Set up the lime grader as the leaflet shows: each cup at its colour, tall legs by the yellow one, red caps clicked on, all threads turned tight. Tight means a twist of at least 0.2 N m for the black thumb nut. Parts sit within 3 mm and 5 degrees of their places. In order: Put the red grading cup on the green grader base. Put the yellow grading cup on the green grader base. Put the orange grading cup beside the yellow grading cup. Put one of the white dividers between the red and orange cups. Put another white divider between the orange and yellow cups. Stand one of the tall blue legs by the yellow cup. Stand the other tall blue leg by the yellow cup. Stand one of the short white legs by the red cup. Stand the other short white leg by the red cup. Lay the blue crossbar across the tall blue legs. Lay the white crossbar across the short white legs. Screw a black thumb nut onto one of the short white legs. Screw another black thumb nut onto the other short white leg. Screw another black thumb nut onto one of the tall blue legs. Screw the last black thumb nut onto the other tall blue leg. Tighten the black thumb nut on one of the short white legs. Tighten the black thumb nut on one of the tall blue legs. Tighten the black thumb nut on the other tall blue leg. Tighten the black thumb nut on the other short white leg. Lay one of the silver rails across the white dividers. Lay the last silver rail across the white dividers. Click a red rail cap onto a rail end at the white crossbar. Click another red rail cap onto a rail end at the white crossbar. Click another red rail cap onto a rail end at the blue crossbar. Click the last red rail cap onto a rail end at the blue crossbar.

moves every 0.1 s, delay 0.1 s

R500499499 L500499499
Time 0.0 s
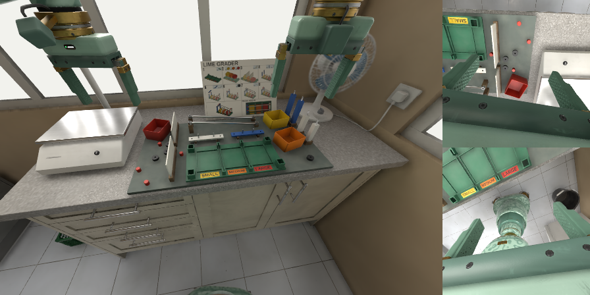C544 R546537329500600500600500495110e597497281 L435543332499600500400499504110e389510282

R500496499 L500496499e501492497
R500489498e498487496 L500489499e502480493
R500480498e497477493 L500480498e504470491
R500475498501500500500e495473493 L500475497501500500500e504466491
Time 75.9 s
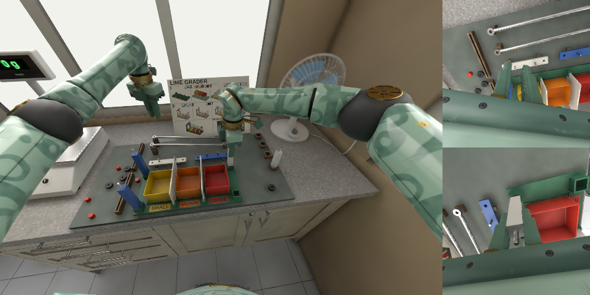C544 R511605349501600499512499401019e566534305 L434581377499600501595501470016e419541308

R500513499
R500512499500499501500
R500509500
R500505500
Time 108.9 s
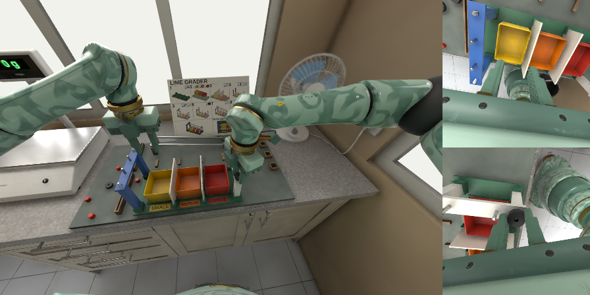C544 R516597317500600499537499407026e584528301 L447578327499600500599501514038e388544291

R500502499499560500500
R500502499499560500500
R501502499499560500500
R501502499499560500500
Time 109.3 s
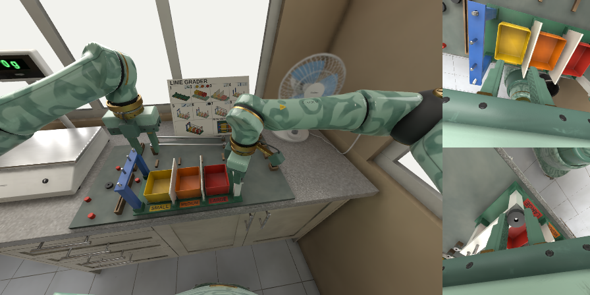C544 R516597317500600500452500412026e585534301 L447578327499600500599501514038e388544291

R500502499499561501500
R500502499499560501500
R500502499499560501500
R499502499499560500500e499520500
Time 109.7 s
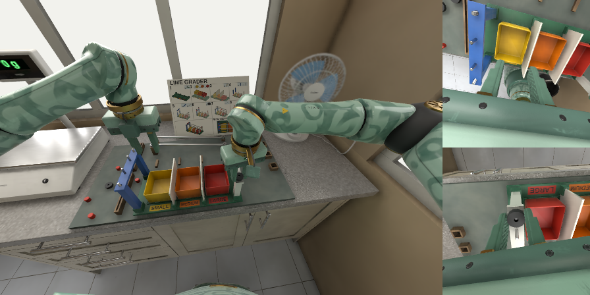C544 R516597317499600501402499480026e586539301 L447578327499600500599501514038e388544291

R499502499499561500500
R499502499499560501500
R500502500499560501500
R500502500499561501500
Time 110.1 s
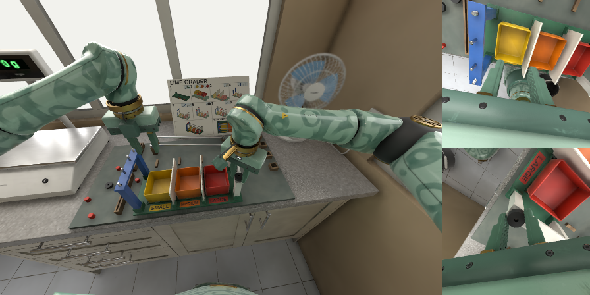C544 R516598316500600501422499563026e586546301 L447578327499600500599501514038e388544291

R499502500499561501500
R499502500500558500500
R500502500500553500500
R500502500500544500500
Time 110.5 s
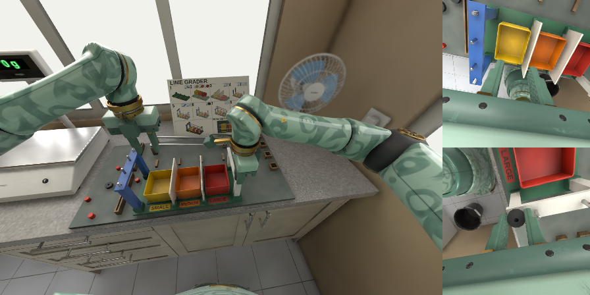C544 R516598316500600501497499600026e585553301 L447578327499600500599501514038e388544291

R500502500500526500500
R500501500500510500500
hold
hold
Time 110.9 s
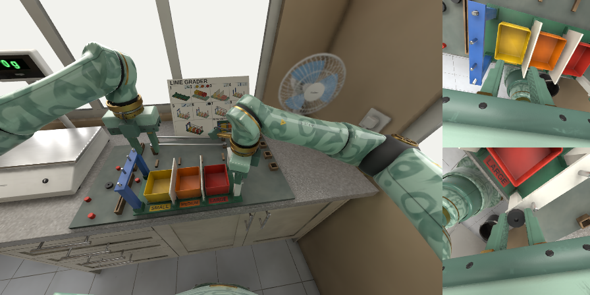C544 R516598316501600501529499596026e584556300 L447578327499600500599501514038e388544291

R500502500500500500510
R500502500500500500505
hold
hold
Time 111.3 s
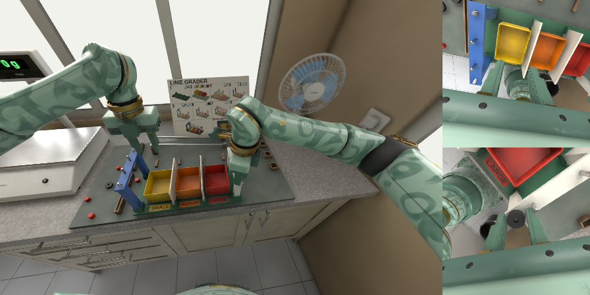C544 R516598316501600501529499596031e584556300 L447578327499600500599501514038e388544291

R500497499 L499499499500498500500
R500489499 L493499500500487500500
R501479499 L486499500500474500500
R508471497 L479499500500462500500
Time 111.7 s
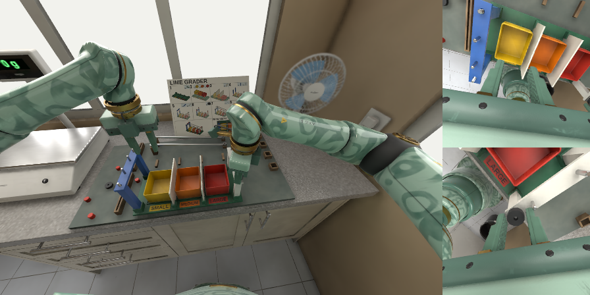C544 R516595316500600501529499596031e584555300 L445578327499600500596501526038e387543290

R518469495 L474498500501454500500
R535475490e532488489 L473498500500450500500
R551484486e545494480 L474498500500449500500
R560489484e553495472 L474498501500450500500
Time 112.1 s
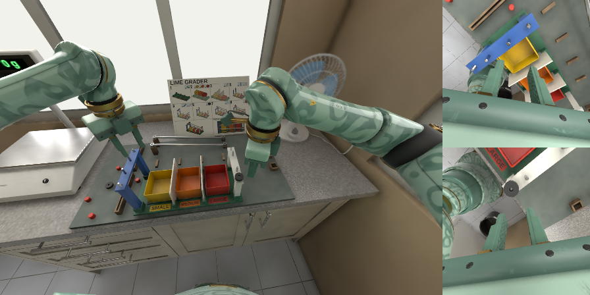C544 R526584314500600501529499596031e592549299 L434578327500600500558500581038e381539283

R562490483499500499500 L474498501500450500500
R560490483 L473498500500451500500
R554490484 L472498500500451500500
R541493488 L472498501500450500500
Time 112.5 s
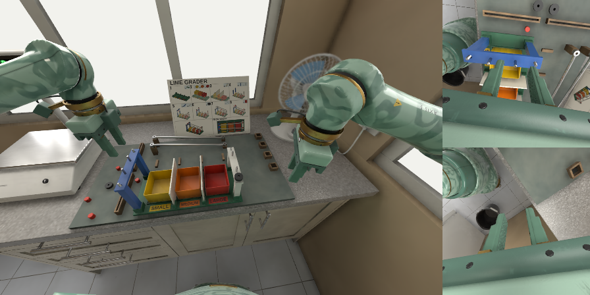C544 R551580306500600501529499596031e614546285 L423577328500600501489499599038e375536276

R526495493 L473498501500450500500
R513498497 L472499501499449500500
L472499501499449500500
R500500499 L473499501500450501500
